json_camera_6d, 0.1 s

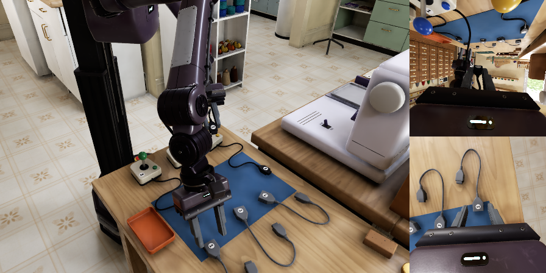R 13 210 642, 19 94 30, -85 31 -43, 47. L 20 -35 810, 21 84 -51, 98 -15 16, 21. Camera 604, 1 -80 -60
{"right": {"position": [0.013, 0.210, 0.642], "rotation": [0.491, 0.172, -0.854, -0.850, 0.307, -0.427], "gripper": 0.047}, "left": {"position": [0.020, -0.035, 0.810], "rotation": [-0.056, 0.526, 0.848, 0.976, -0.151, 0.158], "gripper": 0.021}}

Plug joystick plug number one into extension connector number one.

{"right": {"position": [0.014, 0.227, 0.652], "rotation": [0.491, 0.172, -0.854, -0.850, 0.308, -0.426], "gripper": 0.047}, "left": {"position": [0.020, -0.034, 0.810], "rotation": [-0.056, 0.526, 0.849, 0.976, -0.151, 0.158], "gripper": 0.000}}
